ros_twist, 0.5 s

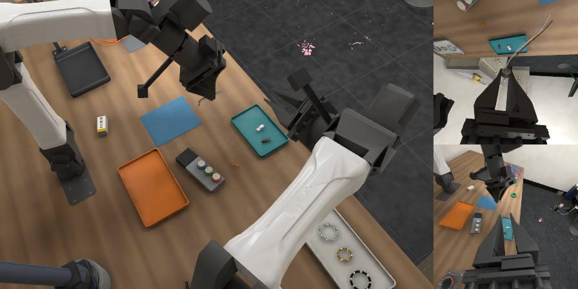R 463 7 287, -10 93 -37, 89 25 39, 18. L 417 181 160, 48 -31 -82, 47 88 -6, 16. Camera 225 -341 796, 18 52 -83, 86 -49 -12

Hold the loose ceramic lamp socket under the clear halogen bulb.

right_twist: {linear: {x: 0.000, y: 0.000, z: 0.000}, angular: {x: 0.00, y: 0.00, z: 0.00}}
right_gripper: {position: 0.018}
left_twist: {linear: {x: -0.025, y: 0.045, z: -0.210}, angular: {x: 0.34, y: 0.73, z: 0.50}}
left_gripper: {position: 0.012}
